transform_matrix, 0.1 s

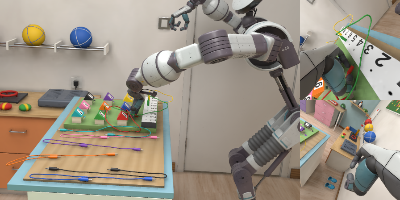R 523 -457 401, -1 0 -100, 100 0 -1, 8, tips 24 38 133, 27 78 136, 8 54 93. L 703 266 43, 26 -3 -97, 9 100 -1, 13, tips 24 -34 133, 26 -82 136, 9 -54 93. Base. Camera 457 2134 688, 8 -96 -28, -99 -10 5
right matrix: 0.000 1.000 -0.005 0.523 1.000 0.000 0.005 -0.457 0.005 -0.005 -1.000 0.401; gripper: 0.008; thumb: 0.024 0.038 0.133; index: 0.027 0.078 0.136; middle: 0.008 0.054 0.093
left matrix: -0.962 0.085 0.258 0.703 0.081 0.996 -0.028 0.266 -0.260 -0.006 -0.966 0.043; gripper: 0.013; thumb: 0.024 -0.034 0.133; index: 0.026 -0.082 0.136; middle: 0.009 -0.054 0.093
base: 0.000 0.000 0.000

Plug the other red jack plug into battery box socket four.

right thumb: 0.024 0.039 0.133; middle: 0.008 0.054 0.092
left matrix: -0.962 0.085 0.259 0.702 0.081 0.996 -0.028 0.266 -0.261 -0.006 -0.965 0.040
